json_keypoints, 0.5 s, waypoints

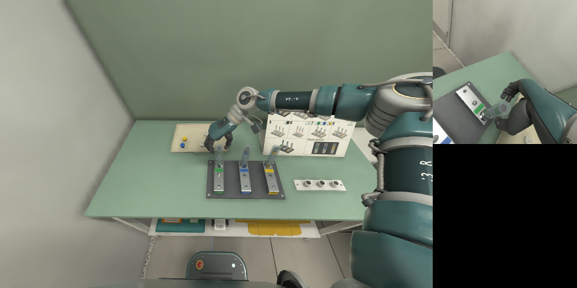R 492 -6 1018, -1 0 -100, -28 96 0, 41, tips 15 19 124, 24 75 125, 6 74 125, -10 41 62, -22 39 57. Base. Camera 131 -2 1478, 64 1 -77, 2 -100 0
{"arm": {"points": [493.0, -6.5, 1137.6, 500.7, -35.6, 1017.6, 483.6, 22.6, 1017.7], "thumb": [15.0, 18.7, 124.0], "index": [24.0, 74.6, 125.1], "middle": [6.1, 74.2, 124.8], "ring": [-10.1, 40.5, 61.8], "little": [-21.6, 39.5, 57.4]}, "base": [0.0, 0.0, 0.000]}

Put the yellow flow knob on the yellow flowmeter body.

{"arm": {"points": [493.8, -5.2, 1156.8, 502.5, -33.2, 1036.7, 483.3, 22.9, 1036.9], "thumb": [15.2, 21.5, 124.1], "index": [23.5, 73.5, 125.1], "middle": [6.1, 73.7, 124.8], "ring": [-10.1, 40.4, 65.3], "little": [-21.6, 39.5, 59.0]}, "base": [0.2, 0.0, 0.000]}
